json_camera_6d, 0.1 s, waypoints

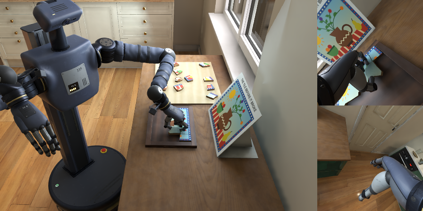R -357 108 814, 1 79 61, 77 39 -51, 96, tips 15 -12 123, 21 106 124, 4 106 125, -13 107 122, -28 104 102. L 83 122 1266, 2 79 61, -96 -15 22, 24, tips 16 -20 107, 16 -73 108, 6 -45 63, -10 -42 56, -22 -42 51. Base. Camera 891, -1 -79 -61
{"right": {"position": [-0.357, 0.108, 0.814], "rotation": [0.643, -0.470, 0.604, 0.766, 0.386, -0.514], "gripper": 0.096, "thumb": [0.015, -0.012, 0.123], "index": [0.021, 0.106, 0.124], "middle": [0.004, 0.106, 0.125], "ring": [-0.013, 0.107, 0.122], "little": [-0.028, 0.104, 0.102]}, "left": {"position": [0.083, 0.122, 1.266], "rotation": [-0.272, 0.593, -0.758, -0.962, -0.153, 0.225], "gripper": 0.024, "thumb": [0.016, -0.020, 0.107], "index": [0.016, -0.073, 0.108], "middle": [0.006, -0.045, 0.063], "ring": [-0.010, -0.042, 0.056], "little": [-0.022, -0.042, 0.051]}, "base": [0.000, 0.000, 0.000]}

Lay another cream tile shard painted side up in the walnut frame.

{"right": {"position": [-0.357, 0.108, 0.815], "rotation": [0.643, -0.470, 0.604, 0.765, 0.386, -0.515], "gripper": 0.096, "thumb": [0.015, -0.012, 0.123], "index": [0.021, 0.106, 0.124], "middle": [0.004, 0.106, 0.125], "ring": [-0.013, 0.107, 0.122], "little": [-0.028, 0.104, 0.102]}, "left": {"position": [0.083, 0.123, 1.268], "rotation": [-0.272, 0.593, -0.758, -0.962, -0.154, 0.225], "gripper": 0.009, "thumb": [0.016, -0.026, 0.105], "index": [0.018, -0.067, 0.105], "middle": [0.006, -0.045, 0.064], "ring": [-0.009, -0.041, 0.057], "little": [-0.021, -0.041, 0.051]}, "base": [0.000, 0.000, -0.001]}
